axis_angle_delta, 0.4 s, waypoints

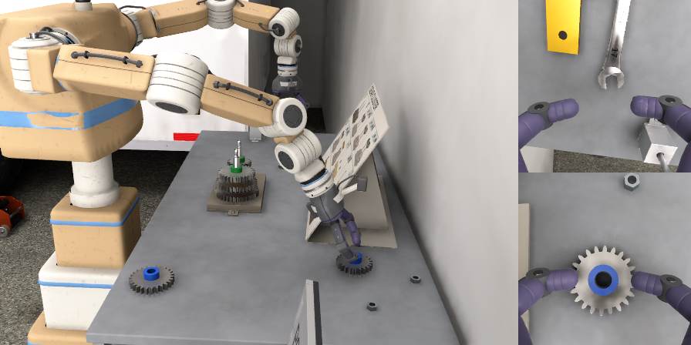R 641 -330 32, 52 -9 -85, -17 -99 0, 44, tips 0 -30 130, 0 30 130. L 494 386 92, 1 0 -100, -98 -21 -1, 43, tips 0 30 130, 0 -30 130. Base. Camera 497 -1280 562, -5 93 -36, 100 6 1

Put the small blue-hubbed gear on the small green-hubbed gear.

right position: -0.1 0.1 -1.9; gripper: 3.2; thumb: 0.0 0.6 0.0; index: 0.0 -0.6 0.0
left position: 0.0 0.0 0.0; gripper: 4.3; thumb: 0.0 0.0 0.0; index: 0.0 0.0 0.0
base: 0.0 0.0 0.0
